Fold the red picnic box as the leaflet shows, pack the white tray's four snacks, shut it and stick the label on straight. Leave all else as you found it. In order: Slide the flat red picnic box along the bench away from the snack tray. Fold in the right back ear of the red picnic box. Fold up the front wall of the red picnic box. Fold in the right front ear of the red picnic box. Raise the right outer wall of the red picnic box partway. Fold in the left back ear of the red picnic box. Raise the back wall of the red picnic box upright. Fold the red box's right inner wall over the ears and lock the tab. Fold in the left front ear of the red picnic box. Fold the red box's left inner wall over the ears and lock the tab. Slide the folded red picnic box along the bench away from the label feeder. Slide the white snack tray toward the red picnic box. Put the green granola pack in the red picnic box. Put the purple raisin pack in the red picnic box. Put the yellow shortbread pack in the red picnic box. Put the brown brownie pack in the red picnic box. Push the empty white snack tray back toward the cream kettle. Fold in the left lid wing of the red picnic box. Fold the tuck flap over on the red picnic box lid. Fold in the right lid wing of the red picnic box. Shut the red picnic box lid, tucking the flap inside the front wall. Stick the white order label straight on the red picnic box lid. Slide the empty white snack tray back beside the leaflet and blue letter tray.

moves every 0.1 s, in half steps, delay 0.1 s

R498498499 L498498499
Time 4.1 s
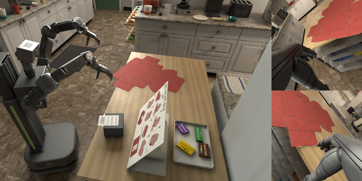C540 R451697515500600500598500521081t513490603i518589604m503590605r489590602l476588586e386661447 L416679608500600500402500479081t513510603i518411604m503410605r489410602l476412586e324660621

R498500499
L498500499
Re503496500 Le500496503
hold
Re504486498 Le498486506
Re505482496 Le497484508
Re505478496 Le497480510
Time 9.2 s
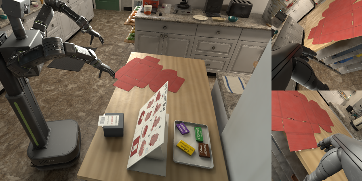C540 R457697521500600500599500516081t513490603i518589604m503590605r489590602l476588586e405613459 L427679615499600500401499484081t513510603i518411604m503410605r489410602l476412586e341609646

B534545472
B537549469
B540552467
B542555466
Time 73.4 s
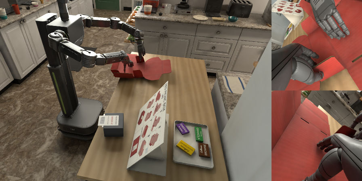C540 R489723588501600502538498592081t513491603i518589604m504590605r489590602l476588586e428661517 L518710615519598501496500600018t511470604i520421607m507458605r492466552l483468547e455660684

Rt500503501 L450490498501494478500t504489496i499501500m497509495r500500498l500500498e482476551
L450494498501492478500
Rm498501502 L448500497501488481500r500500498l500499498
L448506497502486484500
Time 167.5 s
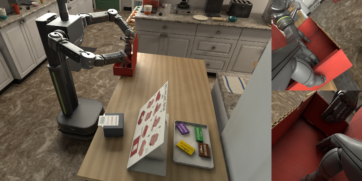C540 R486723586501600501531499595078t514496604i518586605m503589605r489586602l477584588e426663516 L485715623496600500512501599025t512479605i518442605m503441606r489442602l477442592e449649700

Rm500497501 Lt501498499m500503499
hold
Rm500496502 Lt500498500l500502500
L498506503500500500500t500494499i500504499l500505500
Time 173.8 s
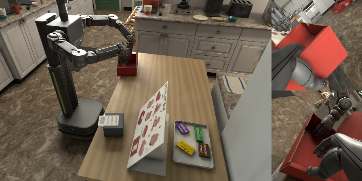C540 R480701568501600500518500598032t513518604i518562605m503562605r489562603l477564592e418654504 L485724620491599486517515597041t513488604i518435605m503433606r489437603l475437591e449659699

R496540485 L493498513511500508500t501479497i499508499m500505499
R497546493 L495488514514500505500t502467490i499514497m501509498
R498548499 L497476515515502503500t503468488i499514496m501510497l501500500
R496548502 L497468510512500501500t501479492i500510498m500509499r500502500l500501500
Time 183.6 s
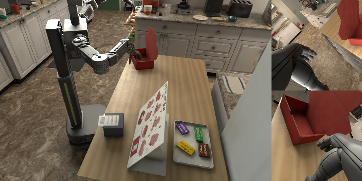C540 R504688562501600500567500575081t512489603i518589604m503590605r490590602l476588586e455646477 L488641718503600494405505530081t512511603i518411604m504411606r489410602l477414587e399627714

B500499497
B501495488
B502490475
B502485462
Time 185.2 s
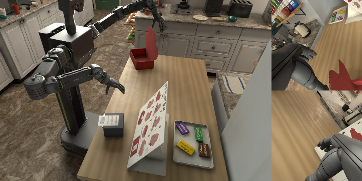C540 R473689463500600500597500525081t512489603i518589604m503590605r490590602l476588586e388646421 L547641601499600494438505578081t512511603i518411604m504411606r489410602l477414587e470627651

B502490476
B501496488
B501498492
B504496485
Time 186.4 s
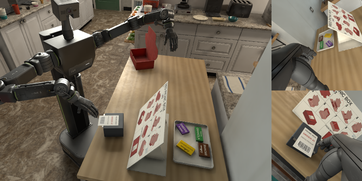C540 R437688415500600500599500486081t512489603i518589604m503590605r490590602l476588586e339646408 L559641514497600494472505596081t512511603i518411604m504411606r489410602l477414587e506627586

B521477424
B520479428
B518481435
B516484444
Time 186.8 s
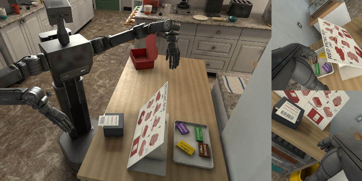C540 R411689395500600500594500465081t512489603i518589604m503590605r490590602l476588586e314646410 L550641466496600495493505600081t512511603i518411604m504411606r489410602l477414587e515627548

B513487455
B510490466
B506494479
hold
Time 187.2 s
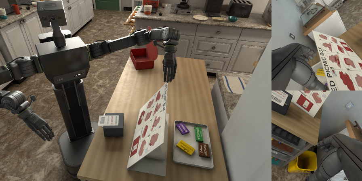C540 R397689388500600500590500456081t512489603i518589604m503590605r490590602l476588586e303646412 L543641444495600495503505600081t512511603i518411604m504411606r489410602l477414587e516627531

hold
hold
hold
hold
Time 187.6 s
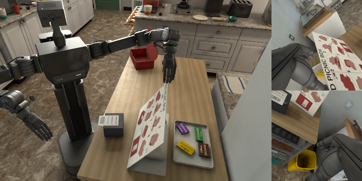C540 R396688388500600500589500455081t512489603i518589604m503590605r490590602l476588586e301646412 L543641444495600495504505600081t512511603i518411604m504411606r489410602l477414587e516627529

hold
hold
hold
hold
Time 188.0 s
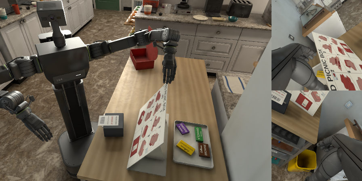C540 R396688387500600500589500455081t512489603i518589604m503590605r490590602l476588586e301646412 L543641443495600495504505600081t512511603i518411604m504411606r489410602l477414587e516627528

hold
hold
L504502505500498500500
L534520522500488500500
L567542541499476502500
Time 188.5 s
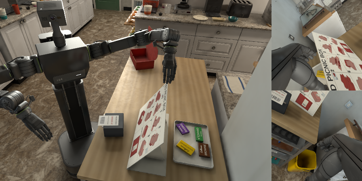C540 R396688387500600500589500455081t512489603i518589604m503590605r490590602l476588586e301646412 L543641443495600495504505600081t512511603i518411604m504411606r489410602l477414587e516627528

L591564551499470502500
L598578552499468502500
L592592540500472500500
L582604527500476500500
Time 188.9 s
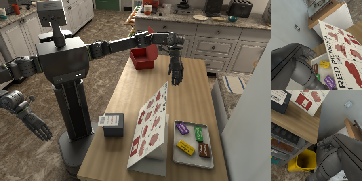C540 R396688388500600500589500455081t512489603i518589604m503590605r490590602l476588586e301646412 L558652451495600494487505599081t512511603i518411604m504411606r489410602l477414587e517634533

L569614518500478500500e504528501
L563622516500478500500
L556624518500476500500
L553626519499472502500
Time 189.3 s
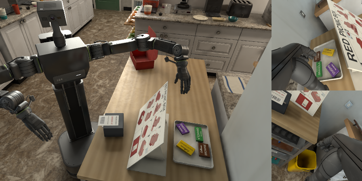C540 R396688387500600500589500455081t512489603i518589604m503590605r490590602l476588586e301646412 L569668453495600493476505597081t512511603i518411604m504411606r489410602l477414587e518637533

L551628512497470500500
L544628500497470500500
L534624473500470500500
L524616446500470500500e506530423
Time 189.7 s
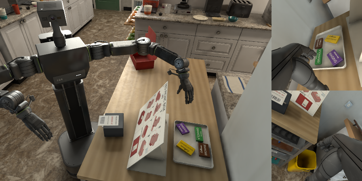C540 R396688388500600500589500455081t512489603i518589604m503590605r490590602l476588586e301646412 L579692455495600492458505591081t512511603i518411604m504411606r489410602l477414587e519645530

L513606418500472500500e501530400
L504590406498476499500
L497562429498484499500
L495530459
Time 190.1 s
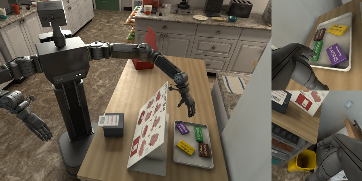C540 R396688388500600500589500455081t512489603i518589604m503590605r490590602l476588586e301646412 L582708445495600491446505584081t512511603i518411604m504411606r489410602l477414587e519649518

hold
hold
hold
hold
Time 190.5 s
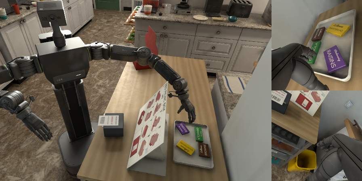C540 R396688388500600500589500455081t512489603i518589604m503590605r490590602l476588586e301646412 L582712440496599491443505582081t512511603i518411604m504411606r489410602l477414587e519651513

hold
hold
L497496500
L497494500
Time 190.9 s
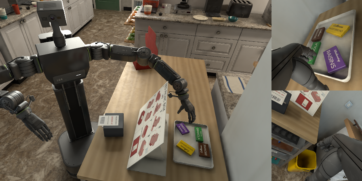C540 R396688387500600500589500455081t512489603i518589604m503590605r490590602l476588586e301646412 L582712439496599491443505582081t512511603i518411604m504411606r489410602l477414587e519651512

hold
hold
L497498500
hold
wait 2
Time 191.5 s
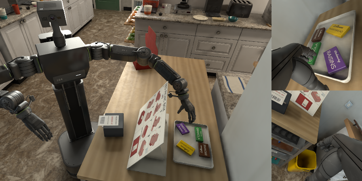C540 R396688388500600500589500455081t512489603i518589604m503590605r490590602l476588586e301646412 L582712439496599491443506582081t512511603i518411604m504411606r489410602l477414587e519651512

Le500516500
Le499526504
Le499530504
Le498530503
Le499532502
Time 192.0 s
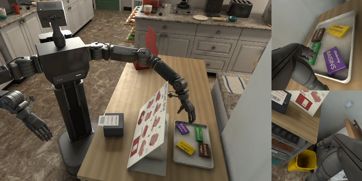C540 R396688387500600500589500455081t512489603i518589604m503590605r490590602l476588586e301646412 L582712439496599491443505582081t512511603i518411604m504411606r489410602l477414587e519654513

Le497536500
hold
Le497524498
hold
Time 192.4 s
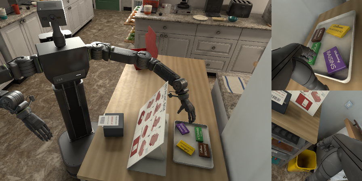C540 R396688388500600500589500455081t512489603i518589604m503590605r490590602l476588586e301646412 L582712439496599491443505582081t512511603i518411604m504411606r489410602l477414587e518659514

hold
hold
hold
L499516504
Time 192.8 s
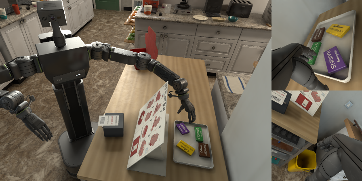C540 R396688388500600500589500455081t512489603i518589604m503590605r490590602l476588586e301646412 L582712439496599491443505582081t512511603i518411604m504411606r489410602l477414587e518661514

L501534506
L501546506
L499548504
L499542504
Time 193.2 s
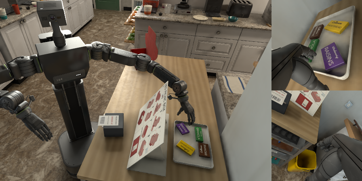C540 R396688388500600500589500455081t512489603i518589604m503590605r490590602l476588586e301646412 L582717439496599491443506582081t512511603i518411604m504411606r489410602l477414587e518663513

L498534506
L499520512
L500510520
L503500540500498500500
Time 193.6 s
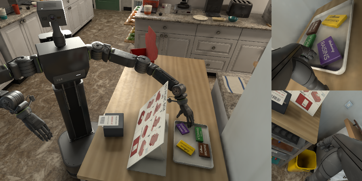C540 R396688387500600500589500455081t512489603i518589604m503590605r490590602l476588586e301646412 L582723440496599491443506582081t512511603i518411604m504411606r489410602l477414587e517666512

L508500557
L510498574500496500500
L513498581500494500500
L513498584
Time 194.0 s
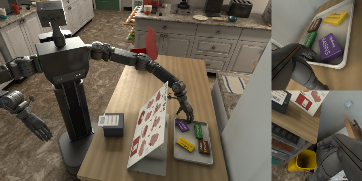C540 R396688387500600500589500455081t512489603i518589604m503590605r490590602l476588586e301646412 L584723449497599490442506581081t512511603i518411604m504410605r490409602l477414587e518665519

L513498584502494501500r499502501
L512498585
L512498585500494500500
L512498585499494502500
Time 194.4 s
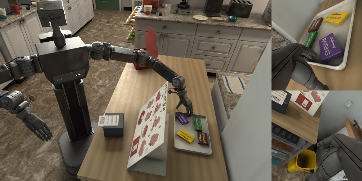C540 R396688388500600500589500455081t512489603i518589604m503590605r490590602l476588586e301646412 L586723463497600491440505580081t512511603i518411604m504411606r490409602l477414587e518664530

L513498584499494502500
L513498584r499502500
L513500584500494500500
L513498584
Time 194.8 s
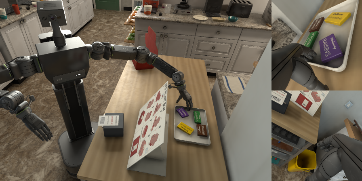C540 R396688388500600500589500455081t512489603i518589604m503590605r490590602l476588586e301646412 L589723477496599490437506578081t512511603i518411604m504411606r490410602l477414587e517662538

L512498583500494500500
L512498585502494501500
L512498585
L513498584500494500500
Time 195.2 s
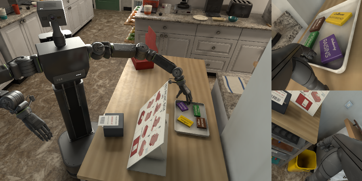C540 R396688388500600500589500455081t512489603i518589604m503590605r490590602l476588586e301646412 L591723493497599490435505575081t512511603i518411604m504411606r489411602l477414587e515659547

L512500583r500500501
L512500583500494500500
L513500584
L512498585502494501500
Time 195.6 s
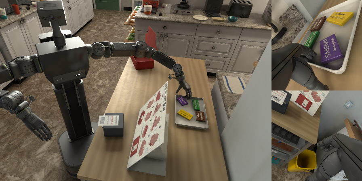C540 R396688388500600500589500455081t512489603i518589604m503590605r490590602l476588586e301646412 L593723505497599490433506574081t512511603i518411604m504410605r490409602l477414587e514658550

L512500585502494501500
L511500584500494500500r499502500
L512500583500494500500
L510500574
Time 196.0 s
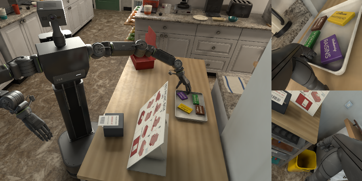C540 R396688388500600500589500455081t512489603i518589604m503590605r490590602l476588586e301646412 L596723519498599490431506572081t512511603i518411604m504410605r490409602l477414587e513657552

L510500564502496501500
L507500555502496501500m499500499
L504498545
L500494527
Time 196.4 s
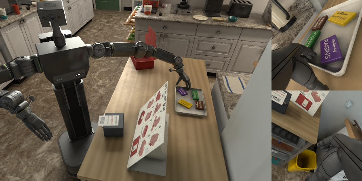C540 R396688388500600500589500455081t512489603i518589604m503590605r490590602l476588586e302646412 L598723529498599490429506570081t512511603i518411604m503410605r489410602l477414587e514659551

L497484508500498500500l500498499
L495466496
L495448496r500501500
L494436498m501500501r501500500
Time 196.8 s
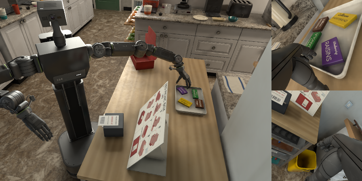C540 R397688388500600500589500455081t512489603i518589604m503590605r490590602l476588586e302646412 L598720531498599490428505570081t512511603i518411604m503411605r489411602l477413586e513658552

L494436498r501499500
L496454499r500499500
L496474499
hold
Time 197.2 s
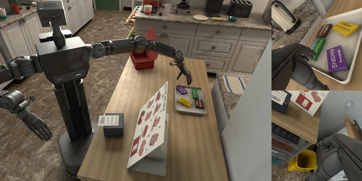C540 R396688388500600500589500455081t512489603i518589604m503590605r490590602l476588586e302646412 L597711531498599490428505570081t512511603i518411604m504411605r489410602l477412586e512651556

hold
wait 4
L498498503
hold
hold
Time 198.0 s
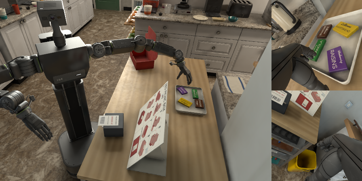C540 R397688388500600500589500455081t512489603i518589604m503590605r490590602l476588586e302646412 L597711531498599490428505570081t512511603i518411604m504411605r489410602l477412586e512651556

hold
R498506462500514500500 L486486458501508498500
R498512424498526499500 L475476415501516498500
R495518395498538499500 L466466379501522498500
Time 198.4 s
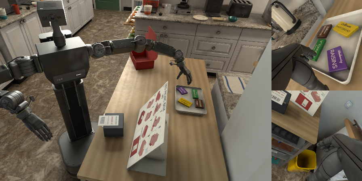C540 R397689385500600500588500452081t512489603i518589604m503590605r490590602l476588586e303646411 L597710528498599490430505571081t512511603i518411604m504411605r489410602l477412586e512649557

R488520387498540499500 L463462370501524498500
R472522388498542499500 L465460368501526498500
R462522399498540499500 L465460371501526498500
R464516430498530499500 L465460371500526497500
